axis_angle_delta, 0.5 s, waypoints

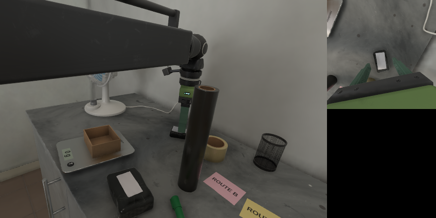R 185 -891 54, 1 -4 -100, 54 -84 5, 76. Camera -129 -416 327, 61 -70 -38, -72 -68 11

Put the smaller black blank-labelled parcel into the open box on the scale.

position: -0.2 -0.1 -3.5; rotation: 0.43 0.36 0.83 1.4
